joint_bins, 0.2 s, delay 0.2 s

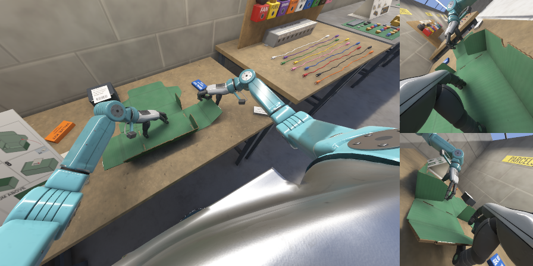R joints 38 38 -13 70 94 -66 -70, 581 -297 43, 23 34 -91, 51 76 41, 30, tips 16 16 107, 16 77 107, 6 44 74. L joints 58 5 -47 65 56 -65 -34, 567 -26 15, 2 -2 -100, -33 94 -3, 96, tips 16 8 122, 21 -106 124, 4 -106 125. Torso joints 260. Base. Head -28 56. Camera 147 -33 522, 49 -26 -83, -47 -88 0

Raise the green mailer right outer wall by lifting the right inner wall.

136 128 117 155 112 132 165 78 128 128 128 128 128 128 128 128 128 128 128 128 128 128 128 128 253 128 128 128 128 128 128 128 128 128 128 128 128 128 128 128
